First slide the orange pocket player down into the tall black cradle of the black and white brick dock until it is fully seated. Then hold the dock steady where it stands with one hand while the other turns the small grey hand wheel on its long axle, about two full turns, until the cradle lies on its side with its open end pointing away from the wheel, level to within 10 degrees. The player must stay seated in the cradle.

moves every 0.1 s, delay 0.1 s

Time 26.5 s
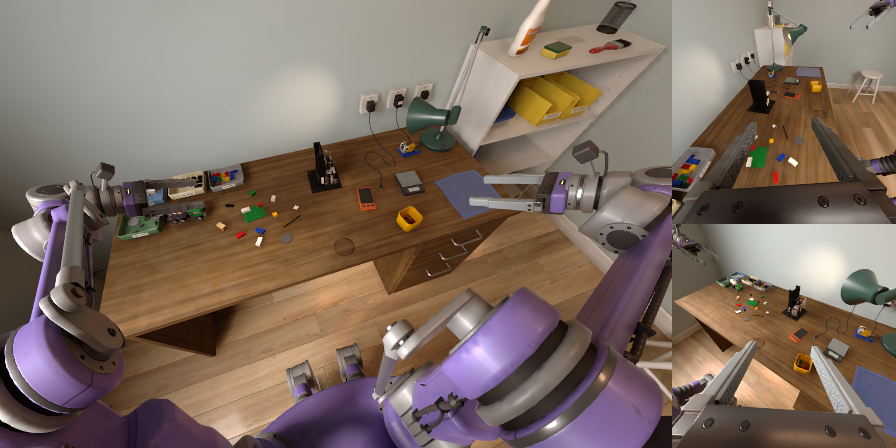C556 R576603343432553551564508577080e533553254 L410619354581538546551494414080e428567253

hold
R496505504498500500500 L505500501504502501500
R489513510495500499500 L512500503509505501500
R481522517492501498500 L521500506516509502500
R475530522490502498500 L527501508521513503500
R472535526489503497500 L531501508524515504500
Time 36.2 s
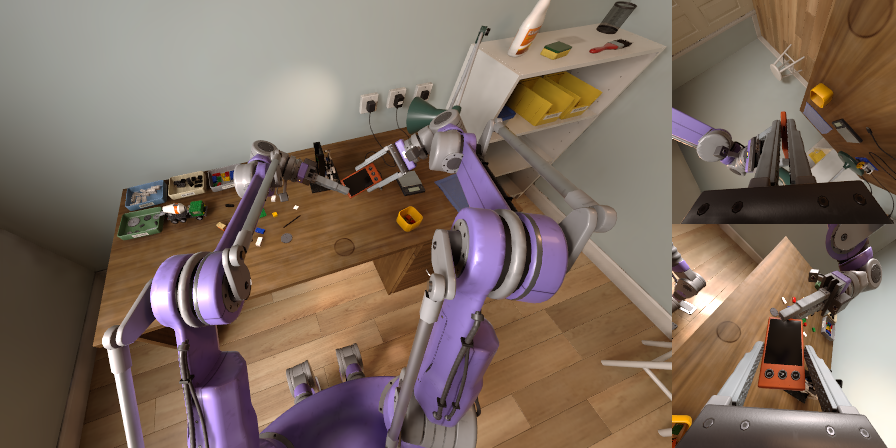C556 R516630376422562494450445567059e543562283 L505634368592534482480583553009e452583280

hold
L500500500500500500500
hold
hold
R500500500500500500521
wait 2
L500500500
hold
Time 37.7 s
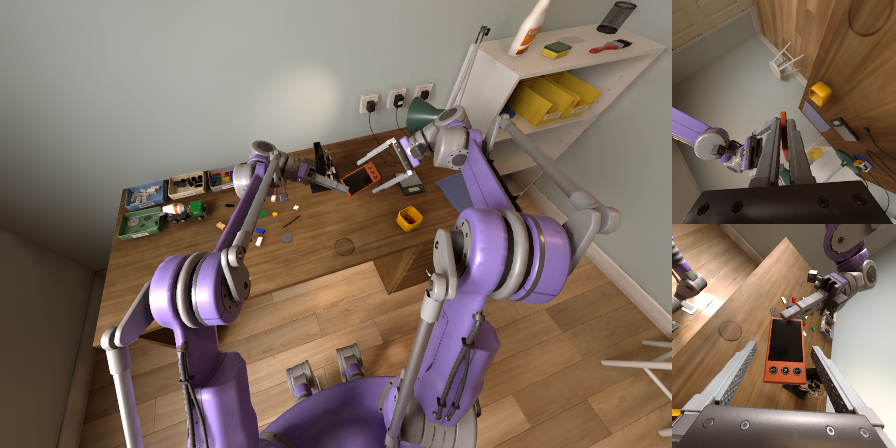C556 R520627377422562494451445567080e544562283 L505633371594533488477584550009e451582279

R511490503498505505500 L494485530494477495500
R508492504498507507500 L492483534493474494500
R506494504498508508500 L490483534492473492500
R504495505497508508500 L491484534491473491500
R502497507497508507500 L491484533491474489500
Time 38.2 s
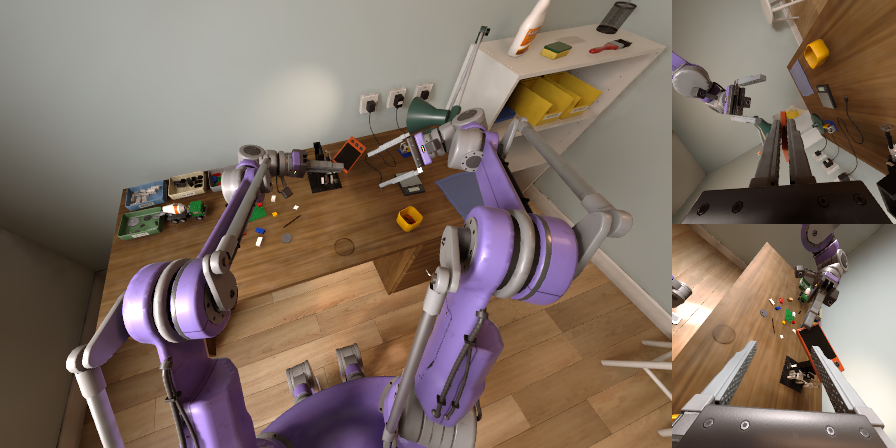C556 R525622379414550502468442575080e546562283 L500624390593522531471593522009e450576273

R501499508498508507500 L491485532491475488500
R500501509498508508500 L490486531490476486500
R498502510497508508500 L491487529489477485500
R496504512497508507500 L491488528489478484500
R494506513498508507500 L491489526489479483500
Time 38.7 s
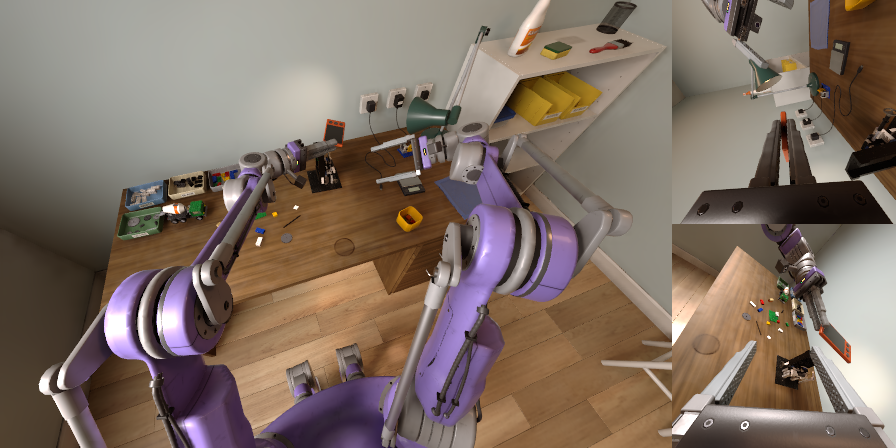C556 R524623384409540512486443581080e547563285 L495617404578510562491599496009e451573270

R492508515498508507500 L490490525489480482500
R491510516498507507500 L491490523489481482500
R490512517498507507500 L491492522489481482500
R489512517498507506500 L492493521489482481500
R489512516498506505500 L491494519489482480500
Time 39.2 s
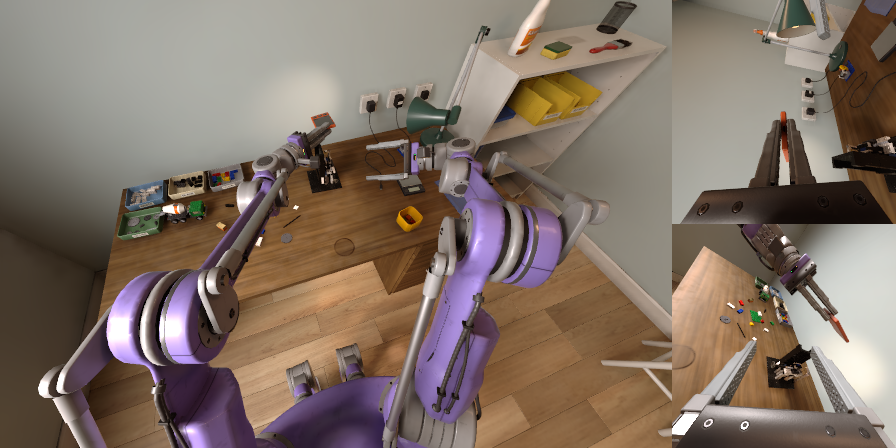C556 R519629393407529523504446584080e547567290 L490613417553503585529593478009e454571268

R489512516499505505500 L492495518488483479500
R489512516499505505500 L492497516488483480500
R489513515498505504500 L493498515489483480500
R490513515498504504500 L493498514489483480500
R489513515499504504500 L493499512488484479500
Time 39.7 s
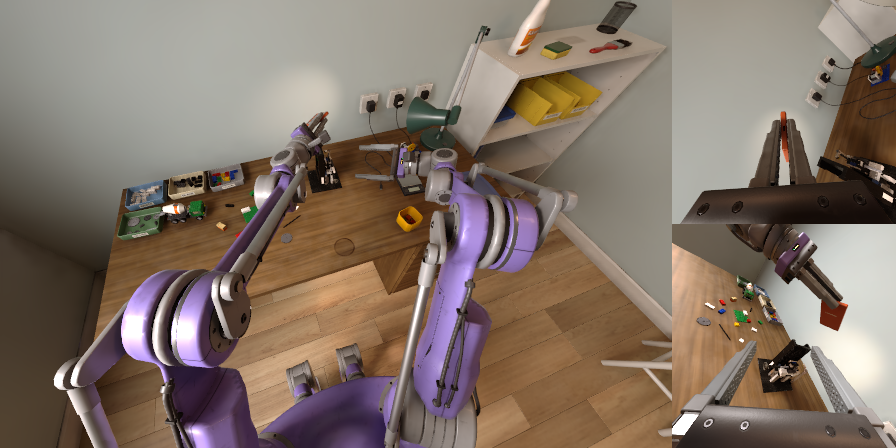C556 R512636402407521531517449585080e547572297 L486611426523510597572565476009e458571268

R489512516499504503500 L493501511488484479500
R489512515499504503500 L493502510488483480500
R489513515499504503500 L493503509488483481500
R490514515499504503500 L492504508488483481500
R489513515499503503500 L494504507488482481500
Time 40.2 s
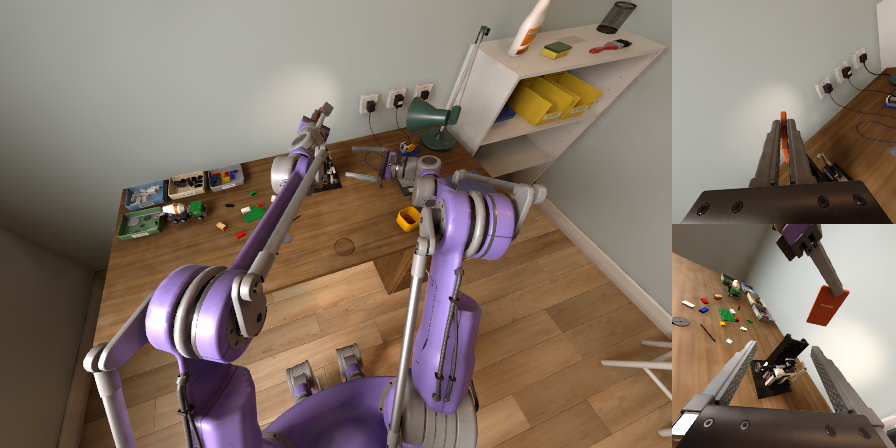C556 R507642409409516537525452584080e546577303 L483612431501526597594533490009e462573271

R489512515499503503500 L495505505488481481500
R489513515499503502500 L496506503488481482500
R490512513500502502500 L497506502489482484500
R491510511500501501500 L497506502491485487500
R494508508 L498506501494489491500
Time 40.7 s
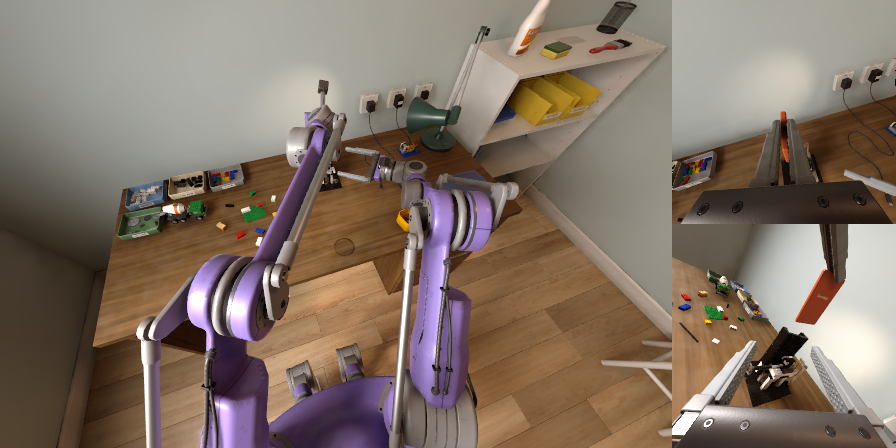C556 R501649417409513540530454583080e545584309 L481616432482548586598503518009e467581278

R496505505 L498507501497494495500
R498502502 L499506501
hold
R500500500 L500501500
R500500500
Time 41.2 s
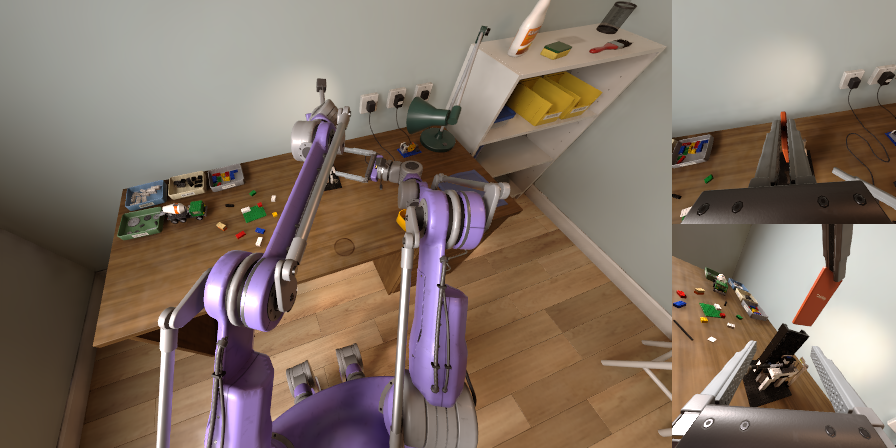C556 R500650418409513540530454583080e544585310 L480618433480552583597500523009e468584280

hold
hold
L500503501500499500500
L499507502
L499509501
L500508500
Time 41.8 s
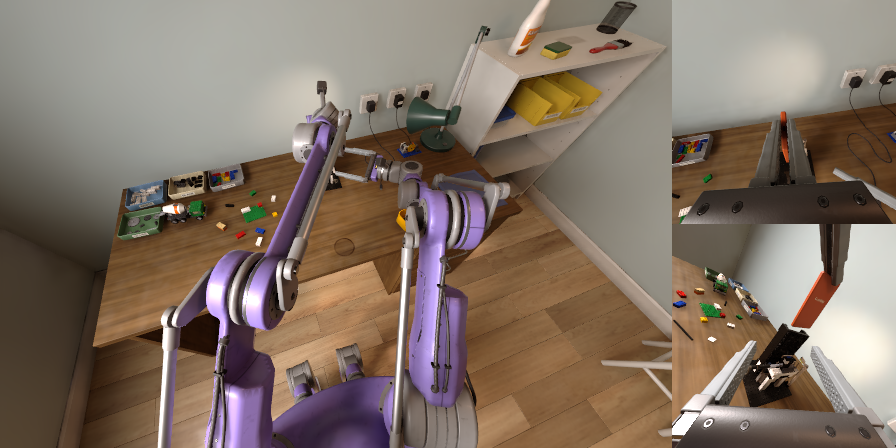C556 R500650418409513540530454584080e544585310 L480621433479551583597500524009e468584280

L502505499
L504502499
L504500498499499500500
L502500498498499500500
L500502501495500499500
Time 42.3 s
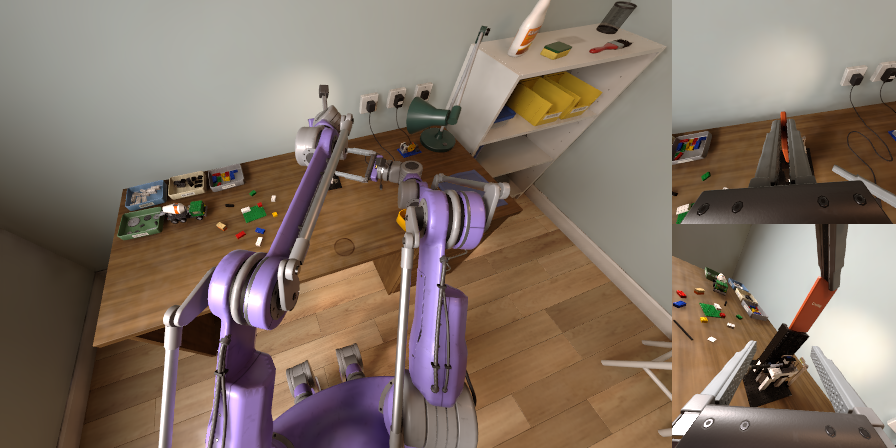C556 R500650418409513540530454583080e544585310 L481622433479553582597500525009e469585281

L498503505492500498500
L497506506493500498500
L498511505495500499500
L499519504496500499500
L499527503496500499500
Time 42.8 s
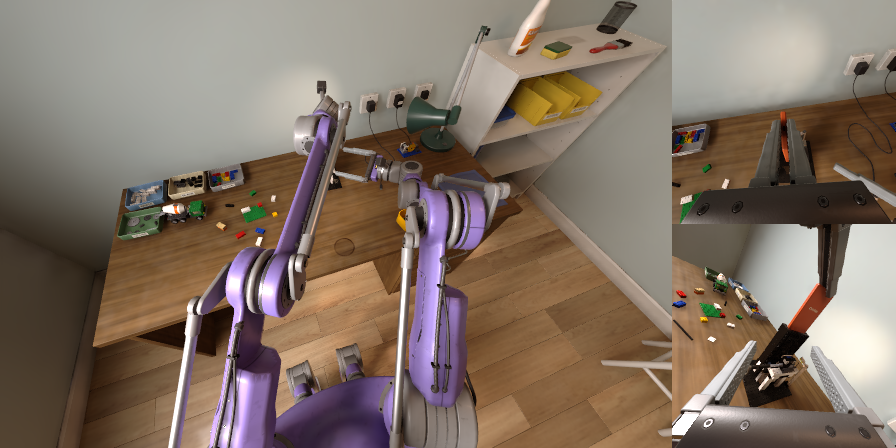C556 R500650418409513540530454583080e544585310 L480628435480562576597500525009e470594287

L499530503497500499500
L499531501498500499500
L500530500
L500528499499500500500
L500521499
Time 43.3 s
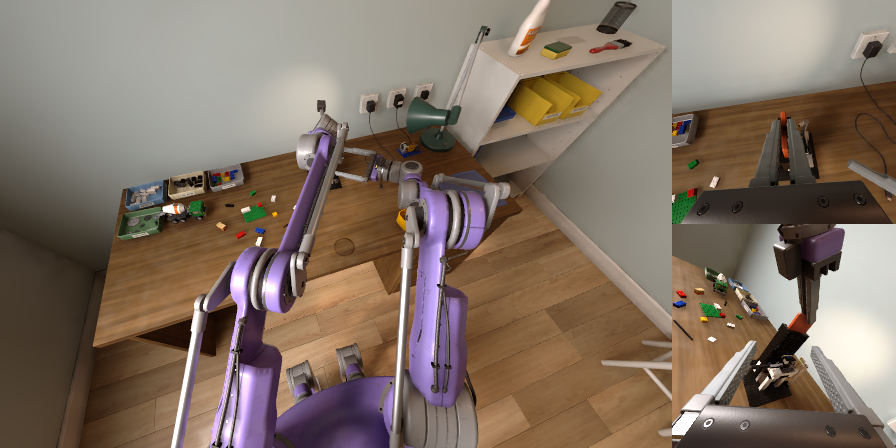C556 R500650418409513540530454583080e544585310 L480644436481565574597500525009e470597289

L500513499
L500506500
hold
hold
hold
R500500500500500500460 L500499499499500500526
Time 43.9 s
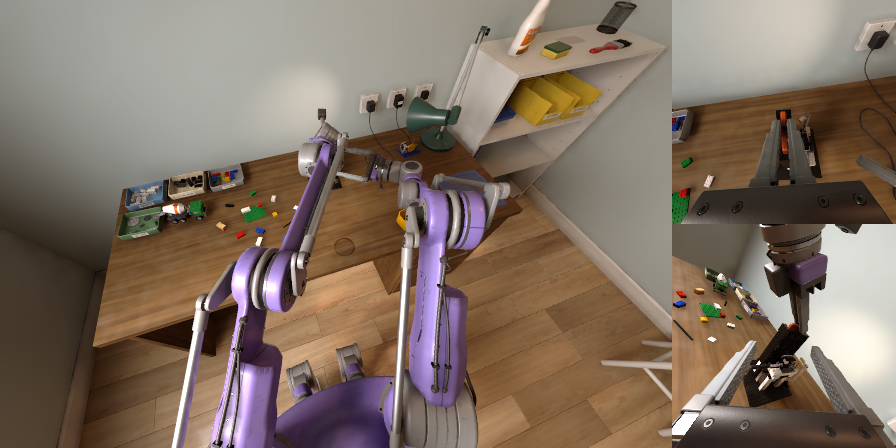C556 R500650418409513540530454583080e544585310 L480647436481565573597500525009e470597289

R500500500500500500460
R500500500500500500460 L500500500
hold
R500500500500500500460
R500500500500500500460
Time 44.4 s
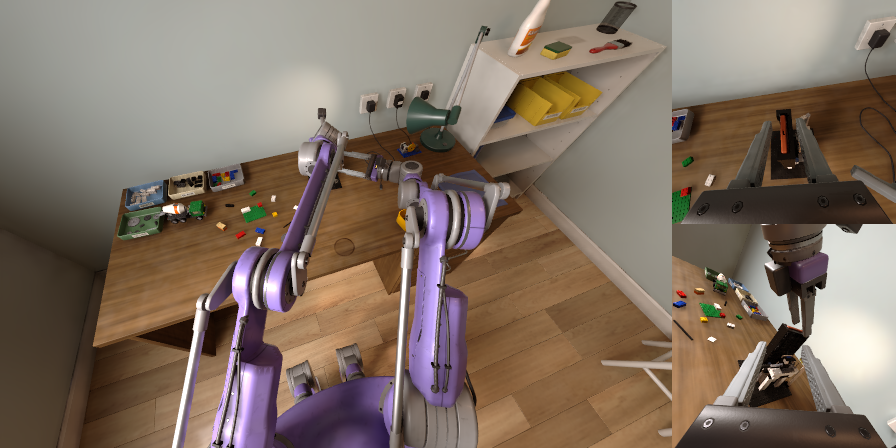C556 R500650418409513540530454583037e544585310 L480647436481566573597500525035e470598289

R500500500500500500463
hold
hold
hold
R501502501499500499500 L502495495501501500500
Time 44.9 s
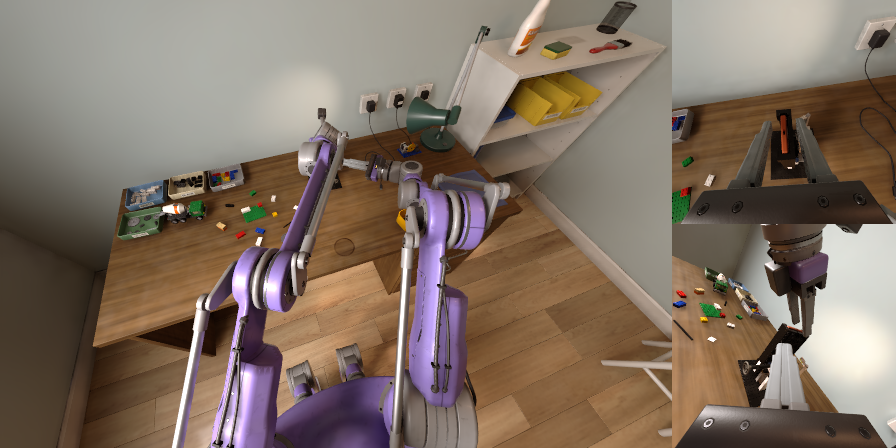C556 R500650418409513540530454583000e544585310 L480647436481566573597500525035e470597289

R504507502496500498500 L504487486
R507512503493501497500 L508484475503498498500
R508516505491501496500 L513486465508492494500
R508519506490501496500 L515494462514488491500
R507520506489501496500 L515504464517486488500
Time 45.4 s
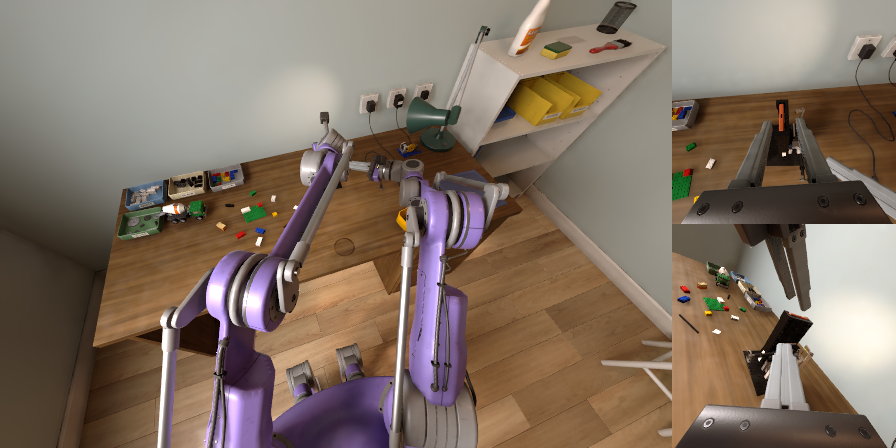C556 R504658421411525539529465589000e545588312 L486642420478556580593486535035e469580276

R505521506489500495500 L515514468519486486500
R504521506489500495500 L516522472520487485500
R502521505489501495500 L515527476521489484500
R500521505489501495500 L514530479521492483500
R498521504489501495500 L513531483521494482500
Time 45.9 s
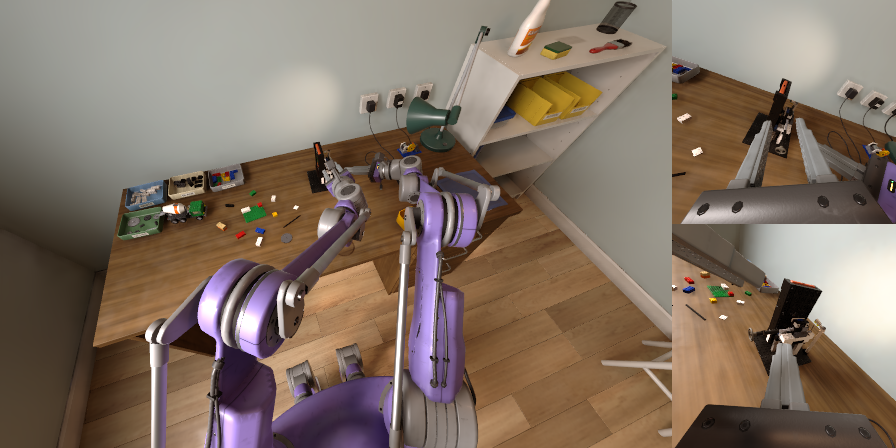C556 R505668423414539533527480594000e546593316 L493653407474532591577450540035e473578274

R497522504489501495500 L511530488520495482500
R495522504489501495500 L510528493520496482500
R494522503489500495500 L508525497521497481500
R493520503490500495500 L505520501519499482500
R493517502493501496500 L502513505516500485500
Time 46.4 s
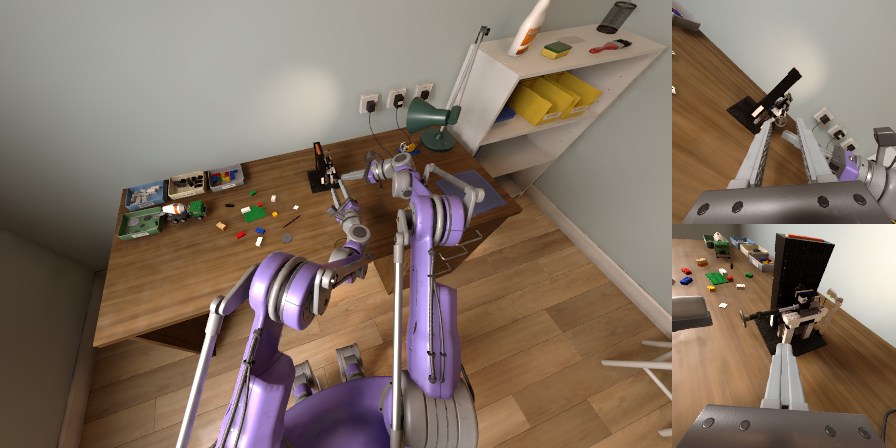C556 R502680425418552525527497596000e544600319 L498667403475504597553417518035e481594284

R494513501496501498500 L499507507511501489500
R497508501 L498503508506500494500
R498504501 L499502507
L500501504
L500500502500500500500
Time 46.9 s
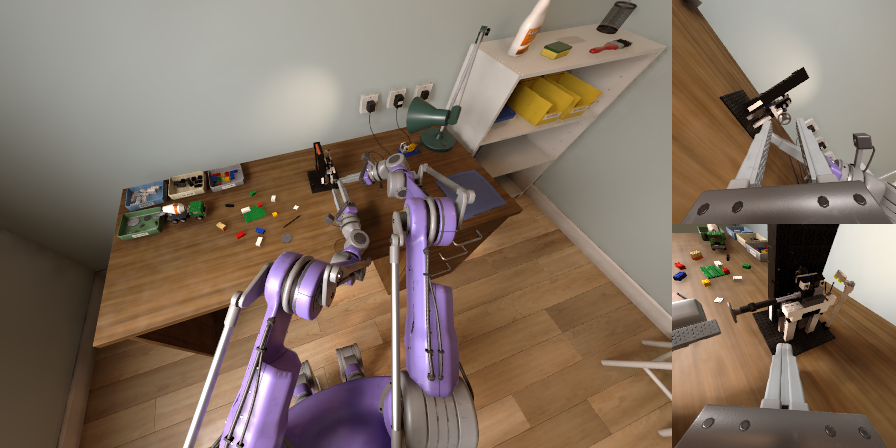C556 R501684426419554524528500596000e543602321 L498669407475496597544411508035e482601288

hold
L500500500
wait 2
R497503501 L498499505
R495506502 L497498510500501499500
R495509501499500500500 L496499512
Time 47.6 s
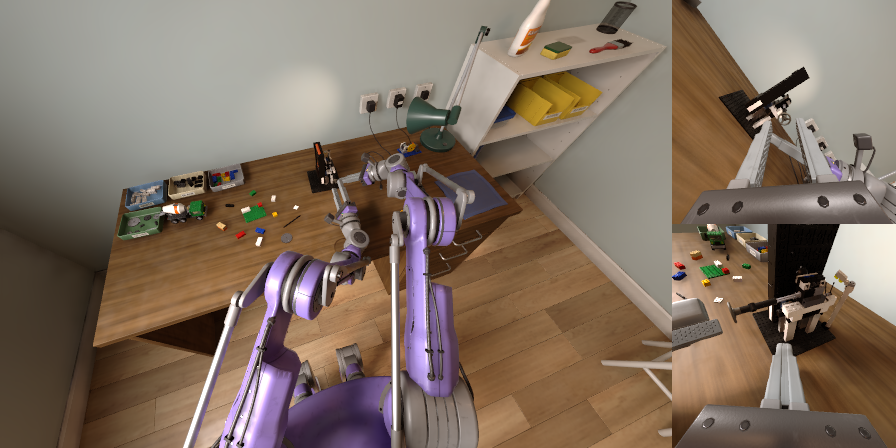C556 R500685426419554524528500596000e543603321 L497669408475496597544410508035e481601288

R497509500 L497500511
R499508500 L498500509
R500507501 L498499506
L499500504
L500501502
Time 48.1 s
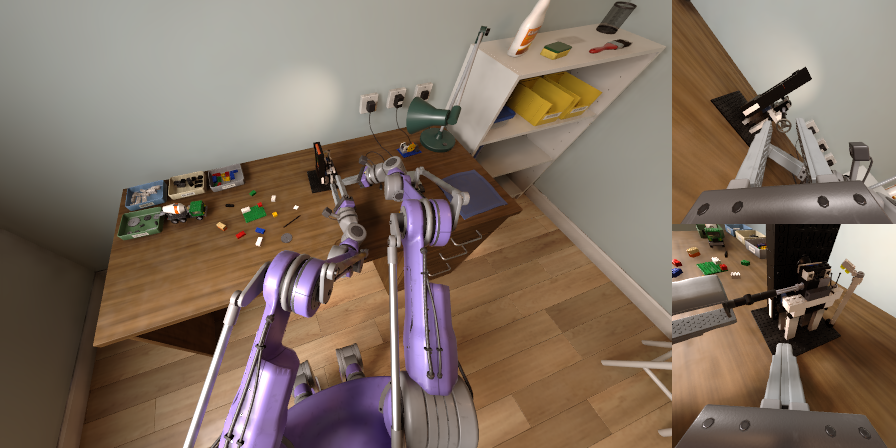C556 R499688426419554523528501596000e542605323 L496668413475496597543410508035e481603290

hold
R500505501
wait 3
L500501502
hold
hold
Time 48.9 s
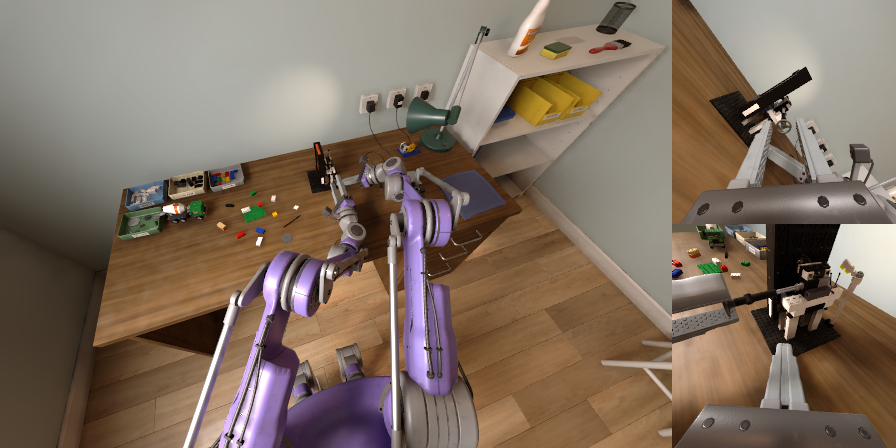C556 R499688426419553523528501596000e543605323 L496669414475496597543410508035e481603290

hold
L500501501500500500465
hold
hold
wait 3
L500500501498500509500
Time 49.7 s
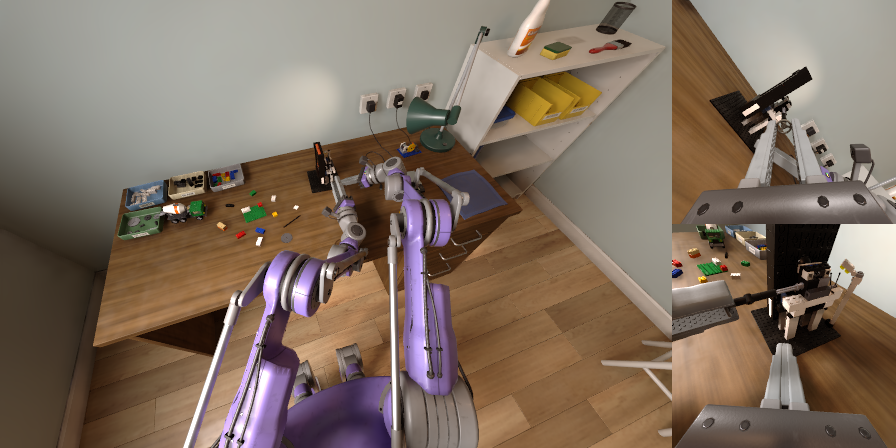C556 R499688426419553523528501596000e543605323 L496669414475496597543410507021e481603290

L500500501494499524500
L500500501491499538500
L500500501488498548500
L500500501487498553500
L500500501487498554500
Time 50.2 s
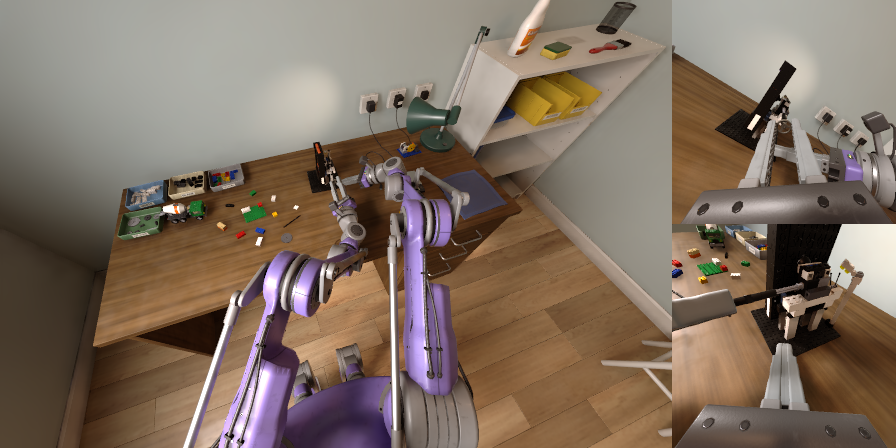C556 R499688426419553523528501596000e543605323 L496669413475496597590462521021e481603290

L500500501487498554500
L500500501487498554500
L500500501486498555500
L500500501486498555500
L500500501486498554500
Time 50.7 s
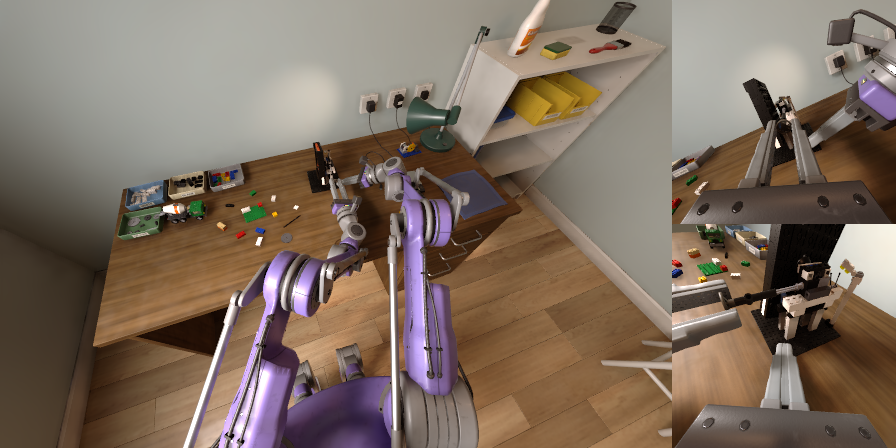C556 R499688426419553523528501596000e543605323 L496669413475496597582552523021e481603290

L500500501487498554500
L501500501486498555500
L500500501486498555500
L501501501487499551500
L500501501489499544500
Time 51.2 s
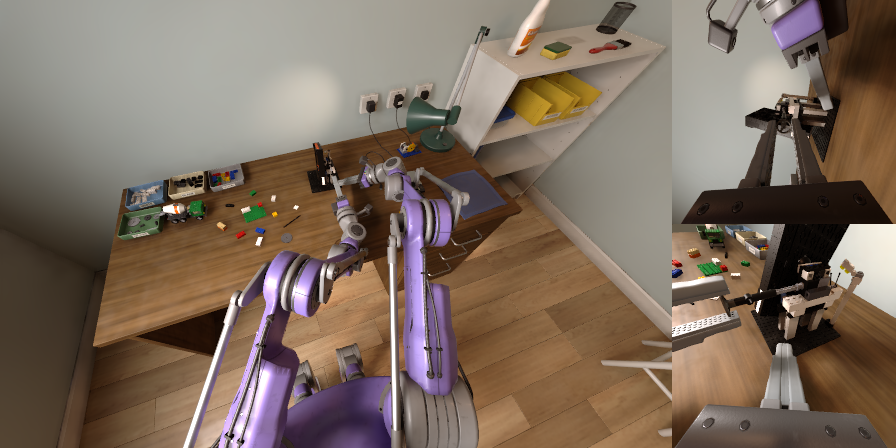C556 R499688426419553523528501596000e543605323 L496669413475496597498600503021e481603290

L500501501492499531500
L500501501496500515500
L500501501499500504500
hold
hold
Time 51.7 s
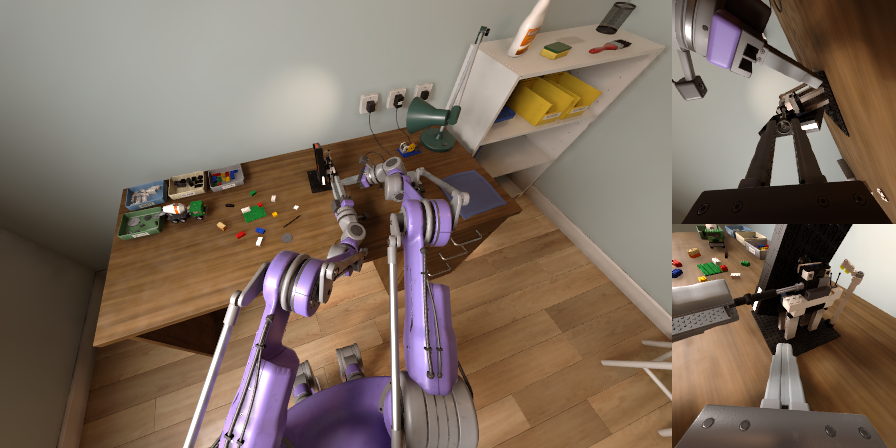C556 R499688426419553523528501596000e543605323 L496669414476496597462592494021e481603290

L500501501500500500514
hold
hold
hold
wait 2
L500500500502500491500
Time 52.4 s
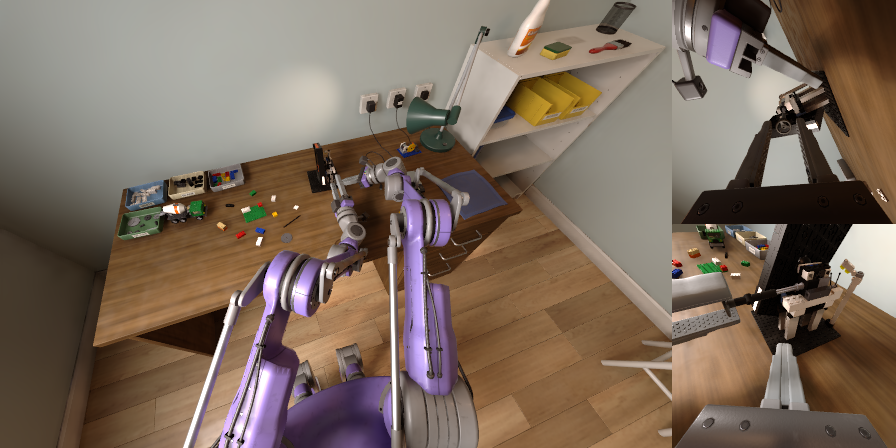C556 R499688426419553523528501596000e543605323 L496669414476496597462592494035e481603290

L500500500506501476500
L501501501509502462500
L500501501512502453500
L500500501513502448500
L500501501513502446500
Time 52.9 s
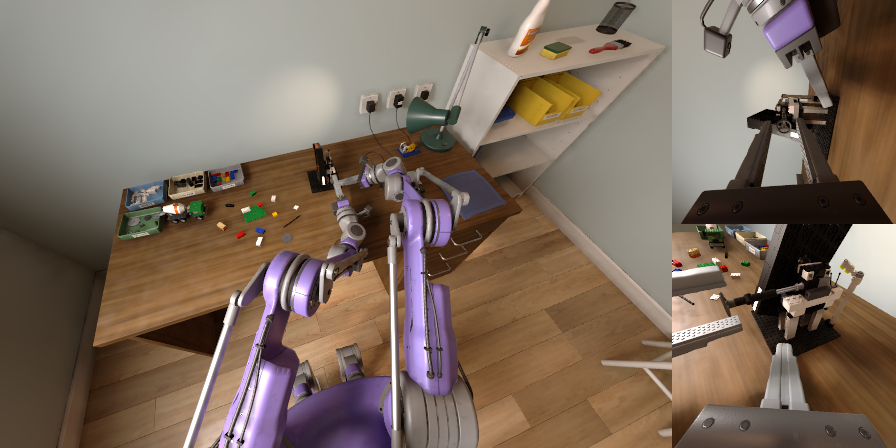C556 R499688426419553523528501596000e543605323 L496669413476496597530595511035e481603290

L500501501513502445500
L500501501514502445500
L500500501514502446500
L500501501513502446500
L500501501513502445500
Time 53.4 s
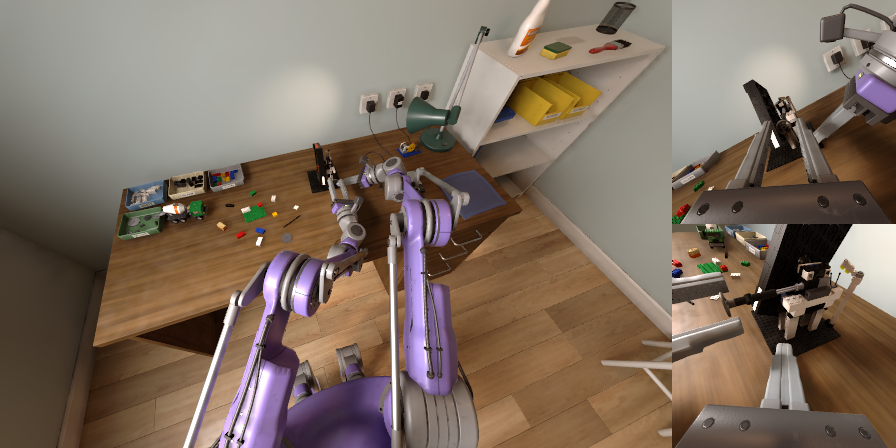C556 R499688426419553523528501596000e543605323 L496669413476496597595520524035e481603290

L500501501514502445500
L500500501514502446500
L500501501513502446500
L500501501512502449500
L500501500511502455500
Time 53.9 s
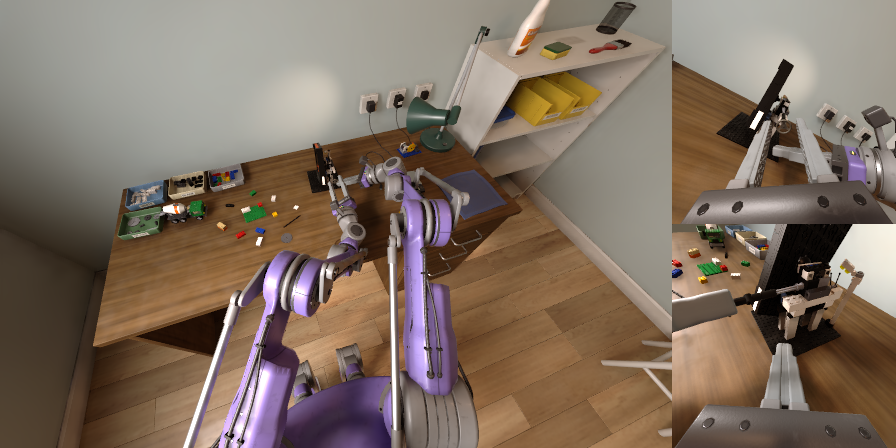C556 R499688426419553523528501596000e543605323 L496669414476496597567427514035e481603290

L500500500508501468500
hold
L500501501501500497500
hold
L500501501
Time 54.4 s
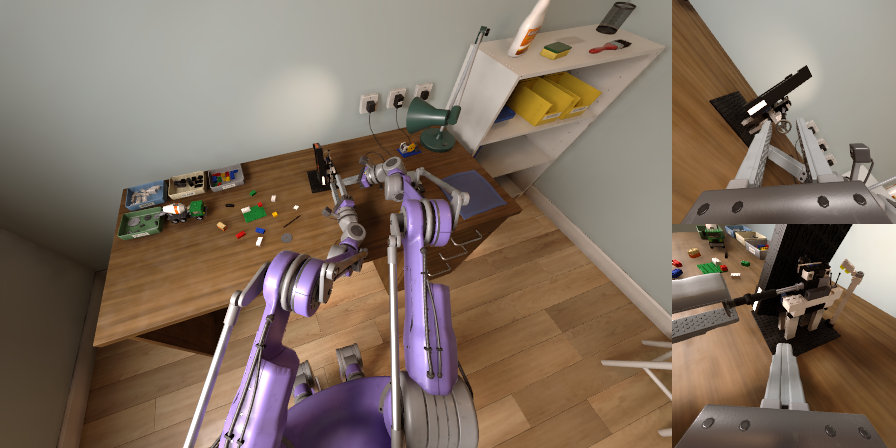C556 R499688426419553523528501596000e543605323 L496669413476496597544410507035e481603290

L500501501499500500465
hold
L500500501500500500500
hold
hold
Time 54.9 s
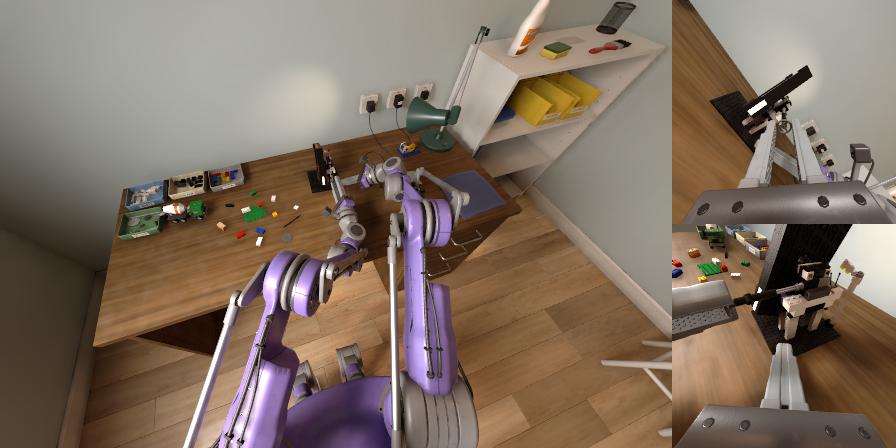C556 R499688426419553523528501596000e543605323 L496669413476496597543410508021e481603290

hold
L500501501498500508500
L500501501494499524500
L500501501491498538500
L500501501488498548500
L500501501487498552500
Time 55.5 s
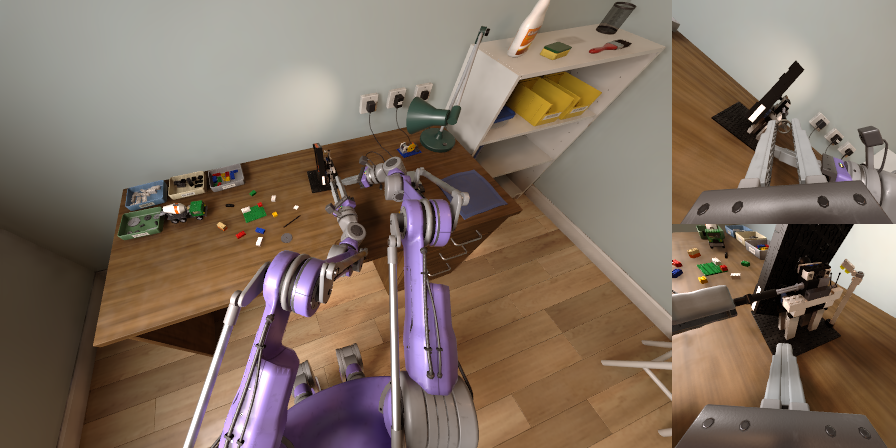C556 R499688426419553523528501596000e543605323 L496669413475496597581444518021e481603290

L500501501486498554500
L500501501486498554500
L500501501486498554500
L500501501486498554500
L500501501486498555500
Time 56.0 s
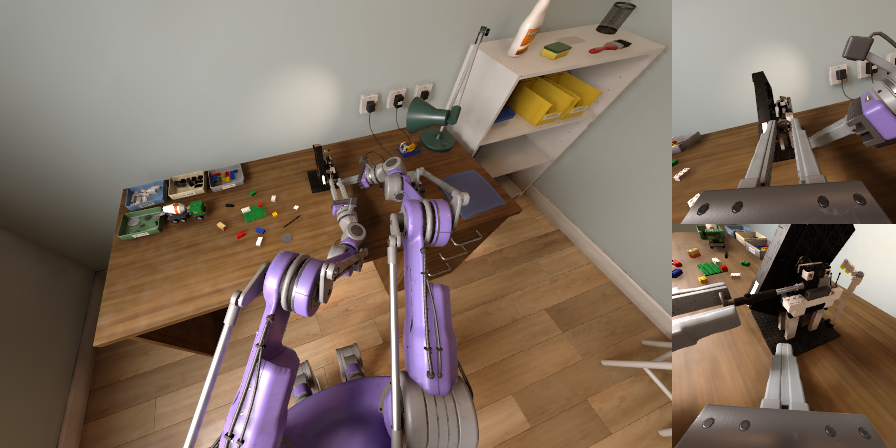C556 R499688426419553523528501596000e543605323 L496669413475496597591533524021e481603290

L500501501486498555500
L500501501486498554500
L500501501486498554500
L500501501486498555500
L500501501487498551500
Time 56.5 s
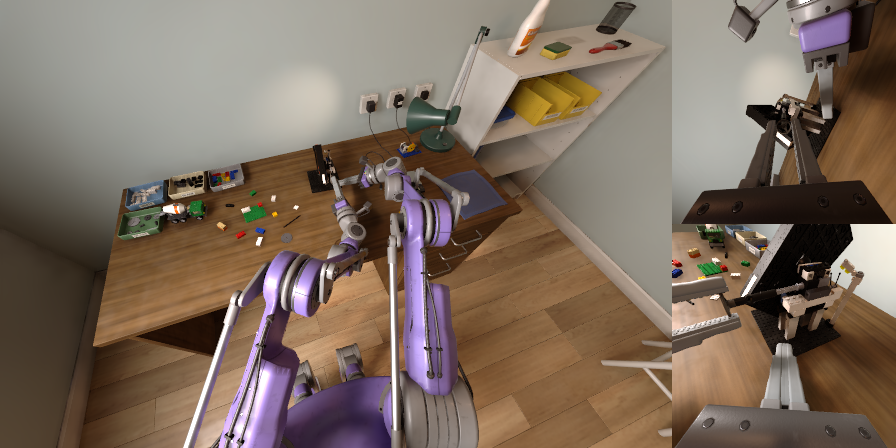C556 R499688426419553523528501596000e543605323 L496669413475496597518598508021e481603290

L500500501489499544500
L500500501492499531500
L500500501496499515500
L500500501499500504500
hold
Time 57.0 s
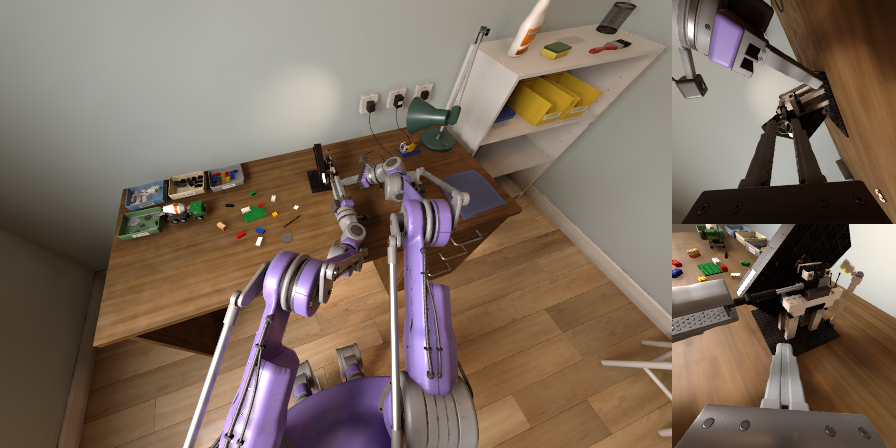C556 R499688426419553523528501596000e543605323 L496669413476497597462592494021e481603290

hold
L500500501500500500514
hold
hold
hold
L500501501502500492500
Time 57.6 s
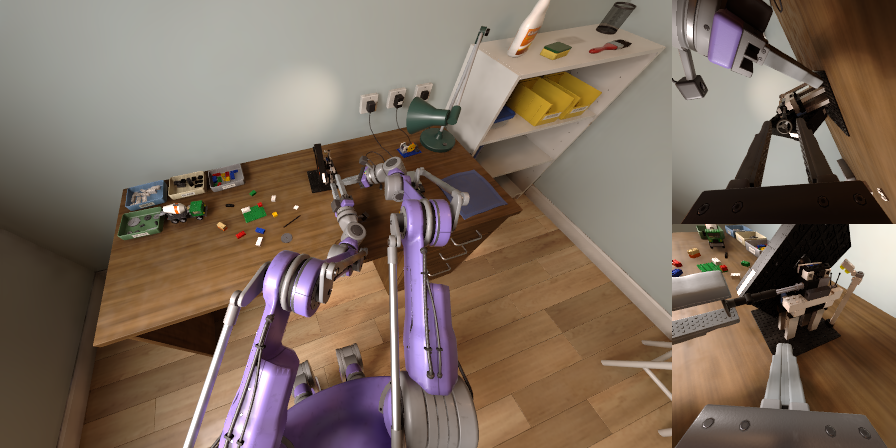C556 R499688426419553523528501596000e543605323 L496668414476497597462592494035e481603290

L500501501506501477500
L500501501510502462500
L500501501512502452500
L500501501513502447500
L500501500513502446500
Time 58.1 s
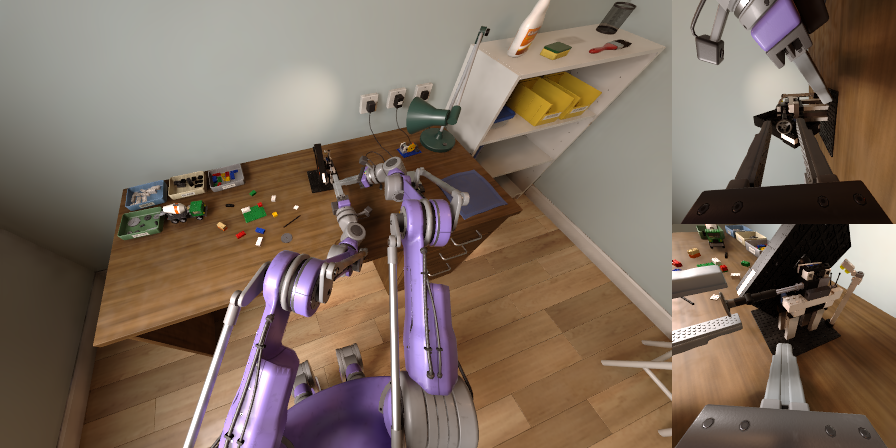C556 R499688426419553523528501596000e543605323 L496668414476496597521597509035e481603290

L500501500513502446500
L500501501514502445500
L501501501514502445500
L500501501513502446500
L500500501513502446500
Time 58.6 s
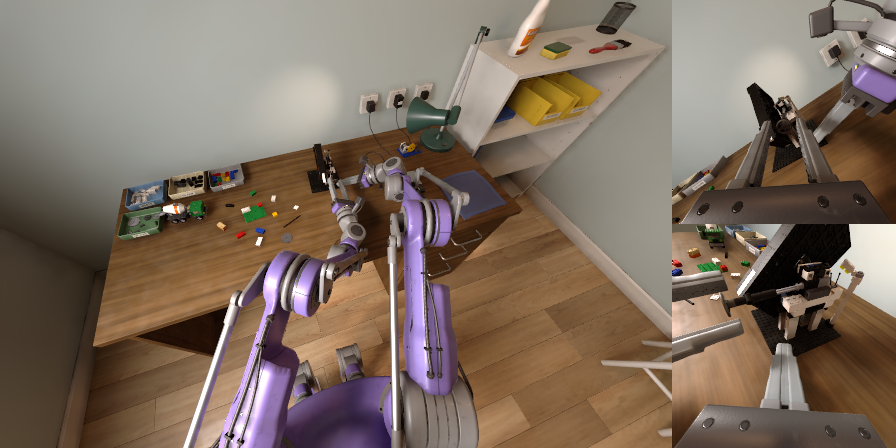C556 R499688426419553523528501596000e543605323 L496669413476496597595520525035e481603290

L500500501514502446500
L500501501514502445500
L500501501513502445500
L500501501512502449500
L500501501511502456500
